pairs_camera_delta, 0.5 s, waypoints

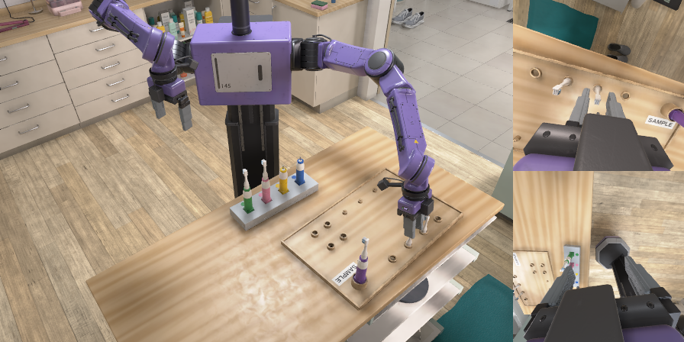R -228 -144 1161, 5 75 66, -79 -37 48, 94. L 441 162 1187, 17 82 54, -71 49 -51, 33. Base. Camera 1004, -5 -76 -65

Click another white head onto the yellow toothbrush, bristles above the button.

R: position x=+0 y=+0 z=+0 | L: position x=+2 y=+37 z=+32 rotation rx=-0.1 ry=-0.2 rz=-0.1 | base forward=+0 left=+0 turn_left=+0.0
